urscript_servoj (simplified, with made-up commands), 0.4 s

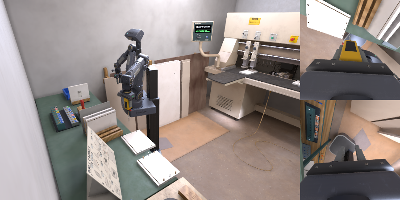R joints 24 -17 -35 132 -26 47 1, 151 -417 157, 0 0 -100, -71 -71 0, 34. L joints 33 -11 -21 97 -10 86 -18, 199 497 298, -2 -19 -98, 58 -80 14, 42. Torso joints 577. Base. Camera 397 1768 946, -26 -86 -43, -96 29 -1
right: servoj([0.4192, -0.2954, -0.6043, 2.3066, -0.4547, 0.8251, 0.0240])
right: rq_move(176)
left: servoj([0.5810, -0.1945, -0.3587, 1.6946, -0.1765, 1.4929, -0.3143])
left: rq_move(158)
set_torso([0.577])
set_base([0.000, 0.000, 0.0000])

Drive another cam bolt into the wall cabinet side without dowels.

right: servoj([0.4192, -0.2940, -0.6053, 2.3062, -0.4547, 0.8235, 0.0236])
left: servoj([0.7169, 0.0022, -0.5756, 1.4893, -0.0404, 1.4354, -0.7676])
left: rq_move(181)
set_base([0.000, 0.000, -0.0002])
